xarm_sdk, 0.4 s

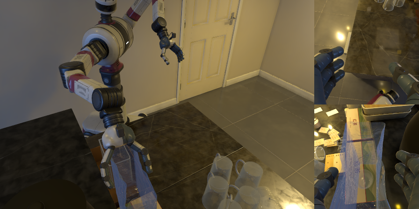R 519 -898 347, 48 -60 -65, -76 -65 4, 100, tips 0 -60 145, 23 58 147, 0 58 146, -23 58 146. L 484 -58 330, 52 -47 -71, -67 -75 0, 78, tips 0 48 145, 23 -47 147, 0 -48 146, -23 -47 146. Camera 696 -1258 873, -21 79 -58, 97 25 0
right.set_servo_cartesian([518.9, -898.3, 347.4, 176.6, -49.6, -46.8])
right.set_gripper_position(673)
right.move_thumb(0.0, -59.7, 144.8)
right.move_index(23.0, 57.7, 146.7)
right.move_middle(0.0, 57.9, 146.5)
right.move_ring(-23.0, 57.6, 146.4)
left.set_servo_cartesian([484.1, -57.8, 329.7, 179.6, -44.7, -41.5])
left.set_gripper_position(527)
left.move_thumb(0.0, 48.4, 144.9)
left.move_index(23.0, -46.9, 146.8)
left.move_middle(0.0, -47.5, 146.3)
left.move_ring(-23.0, -46.9, 146.4)

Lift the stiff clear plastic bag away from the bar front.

right.set_servo_cartesian([486.1, -856.2, 375.0, 176.7, -49.6, -46.9])
right.set_gripper_position(678)
right.move_thumb(0.0, -60.0, 144.6)
right.move_index(23.0, 58.1, 146.6)
right.move_middle(0.0, 57.4, 146.5)
right.move_ring(-23.0, 57.7, 146.3)
left.set_servo_cartesian([483.6, -57.6, 330.0, 179.7, -44.7, -41.5])
left.set_gripper_position(532)
left.move_thumb(0.0, 48.6, 144.9)
left.move_index(23.0, -47.3, 146.8)
left.move_middle(0.0, -47.9, 146.1)
left.move_ring(-23.0, -46.5, 146.3)
